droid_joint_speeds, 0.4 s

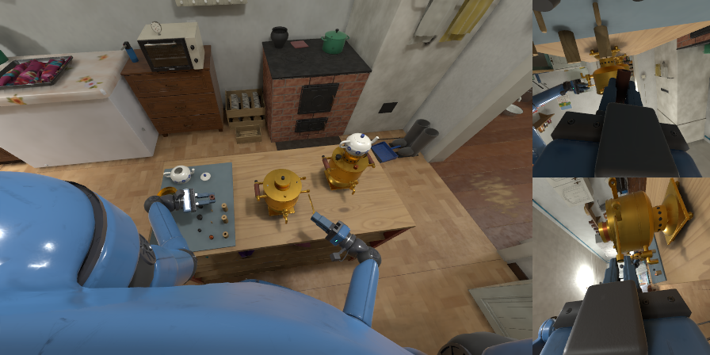R joints 17 -12 91 93 -80 -10, 435 -95 172, 46 89 2, -2 3 -100, 12. L joints 53 8 72 67 -104 54, 438 356 116, 53 -78 -33, 84 43 33, 20. Torso joints 767. Base. Head 14 56. Camera 100 18 881, 55 14 -83, 25 -97 0

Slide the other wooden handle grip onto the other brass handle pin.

[-0.03, 0.03, -0.06, -0.01, 0.05, -0.09, 1.00, -0.20, 0.03, 0.25, -0.16, -0.07, -0.35, 1.00, 0.000, 0.000, 0.000, 0.000, 0.00, 0.00]
